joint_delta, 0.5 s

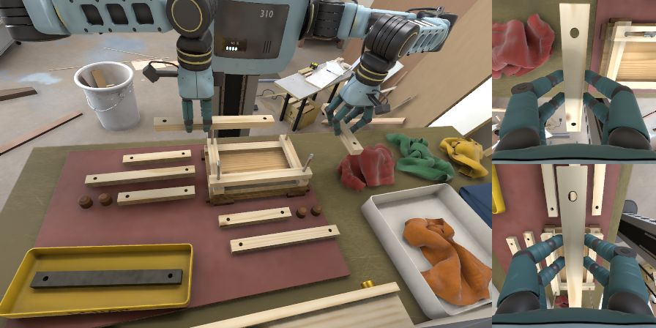R joints 99 52 -82 124 -77 100 72, 375 -157 204, 1 -1 -100, -100 -2 -1, 21, tips 18 -19 130, 19 18 131, -19 19 130, -19 -18 131. L joints 103 64 -90 126 -79 96 -26, 377 215 181, 0 0 -100, 2 -100 0, 20, tips 19 18 131, 19 -18 131, -19 -19 131, -19 18 130. Torso joints 662. Base. Camera 790 -162 551, -62 20 -76, 17 98 12

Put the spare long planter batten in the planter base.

R501307474537499435723485t500512496i500481493m500481493r500520492 L499500500501499499500485t500486495i500522490m500520492r500481492 T501 B500500500
